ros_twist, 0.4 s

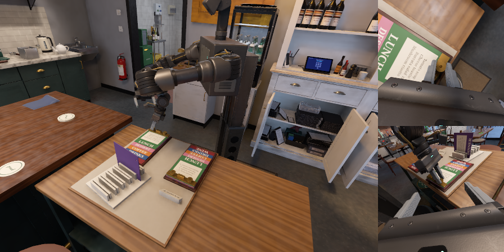R 505 -53 1004, -23 91 -36, 96 26 4, 110. L 459 96 919, 33 -9 -94, -25 -97 0, 23. Base. Camera 407 1100 1546, -15 -84 -52, -99 14 6

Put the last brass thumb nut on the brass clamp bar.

right_twist: {linear: {x: 0.000, y: 0.000, z: 0.000}, angular: {x: 0.00, y: 0.00, z: 0.00}}
right_gripper: {position: 0.110}
left_twist: {linear: {x: 0.000, y: 0.000, z: -0.004}, angular: {x: 0.00, y: 0.00, z: 0.00}}
left_gripper: {position: 0.000}
cmd_vel: {linear: {x: 0.000, y: 0.000}, angular: {z: 0.000}}
